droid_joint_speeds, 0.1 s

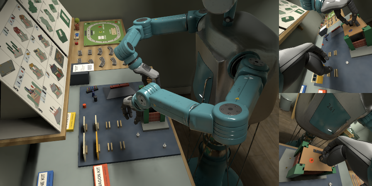R joints 85 21 -81 92 120 -89 -82, 356 -27 153, -6 4 -100, -89 45 8, 7, tips 16 36 124, 21 60 125, 4 57 125. L joints 105 58 -105 114 95 -41 -7, 467 164 162, 3 -5 -100, -50 86 -6, 25, tips 15 -27 124, 22 -67 125, 5 -67 126. Torso joints 327. Base. Camera 562 1007 915, -12 -80 -60, -99 15 -1

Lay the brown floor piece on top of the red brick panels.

[-0.01, -0.01, 0.00, -0.01, -0.01, 0.00, -0.01, 1.00, 0.000, 0.000, 0.000, 0.000, 0.000, 0.000, 0.000, 0.000, 0.000, 0.00, 0.00, 0.00, 0.00, 0.00, 0.00, 0.00, 0.74, 0.000, 0.000, 0.000, 0.000, 0.000, 0.000, 0.000, 0.000, 0.000, 0.000, 0.000, 0.000, 0.00]
